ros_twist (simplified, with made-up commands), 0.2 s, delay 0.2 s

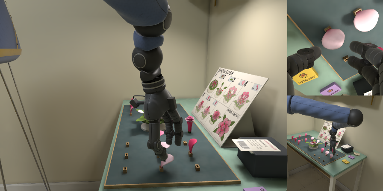R 652 -449 897, 24 2 -97, 72 66 19, 49, tips 0 -37 176, 15 35 178, -15 35 178. Base. Camera 435 -926 1174, 28 93 -23, 96 -29 -2

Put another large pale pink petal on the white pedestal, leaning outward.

twist: {linear: {x: 0.001, y: 0.005, z: -0.054}, angular: {x: -0.02, y: 0.00, z: 0.00}}
gripper: {position: 0.054}
thumb: {thumb_x: 0.000, thumb_y: -0.007, thumb_z: 0.000}
index: {index_x: 0.000, index_y: 0.007, index_z: 0.000}
middle: {middle_x: 0.000, middle_y: 0.008, middle_z: 0.000}
cmd_vel: {linear: {x: 0.000, y: 0.000}, angular: {z: 0.00}}
